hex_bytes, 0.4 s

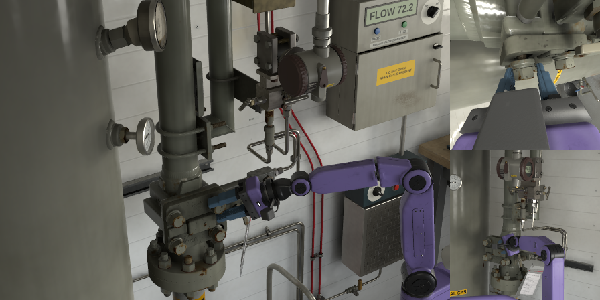R -48 972 1577, -94 34 5, 35 91 21, 43. Camera 2285, -1 46 89, 100 3 0

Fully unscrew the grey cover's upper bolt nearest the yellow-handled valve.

800800800807804806AE7
